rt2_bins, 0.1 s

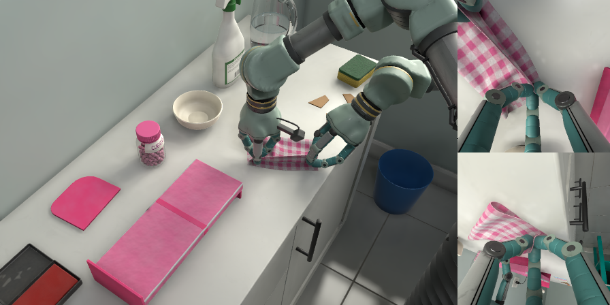R 422 344 821, -5 59 -81, -100 1 7, 0, tips 0 -9 147, 6 5 145, -6 5 145. L 454 463 824, -1 0 -100, -95 31 1, 0, tips 0 7 150, 6 -6 145, -5 -5 145. Camera -219 665 1593, 66 -13 -74, -19 -98 0

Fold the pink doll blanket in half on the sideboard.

0 129 128 128 128 128 128 255 128 128 128 128 128 128 128 128 128 128 128 128 129 127 132 255 128 128 128 128 128 128 128 128 128
